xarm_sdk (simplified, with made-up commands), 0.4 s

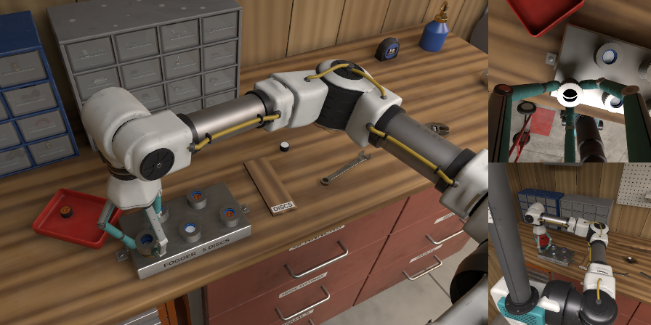R 501 200 66, 0 0 -100, -37 -93 0, 35, tips 0 -23 198, 21 12 199, -21 12 199. Camera 64 313 725, 56 -42 -72, -57 -82 4
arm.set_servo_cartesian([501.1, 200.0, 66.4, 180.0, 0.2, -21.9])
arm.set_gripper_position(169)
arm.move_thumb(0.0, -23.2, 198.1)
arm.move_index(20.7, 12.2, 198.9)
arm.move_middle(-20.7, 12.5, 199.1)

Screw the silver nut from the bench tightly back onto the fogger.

arm.set_servo_cartesian([501.6, 200.1, 53.6, 179.9, 0.4, -21.8])
arm.set_gripper_position(96)
arm.move_thumb(0.0, -7.3, 193.2)
arm.move_index(-0.8, -0.2, 190.8)
arm.move_middle(1.1, -0.5, 190.9)
